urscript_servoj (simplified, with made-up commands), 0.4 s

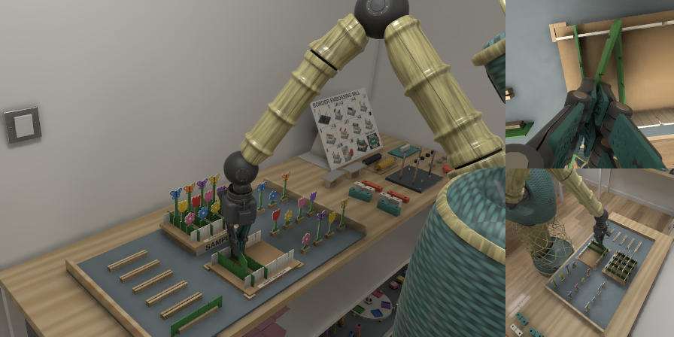R joints 139 9 20 115 -38 -33 77, 665 -111 112, 1 0 -100, -56 -83 -1, 2. Torso joints 614. Base. Camera 53 749 833, 50 -75 -42, -82 -57 5
servoj([2.4257, 0.1551, 0.3493, 1.9992, -0.6588, -0.5772, 1.3451])
rq_move(251)
set_torso([0.614])
set_base([0.000, 0.000, 0.0000])

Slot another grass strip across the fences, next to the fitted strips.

servoj([2.4286, 0.2973, 0.3324, 2.0367, -0.8071, -0.6191, 1.0812])
rq_move(255)
set_base([0.000, 0.000, -0.0002])
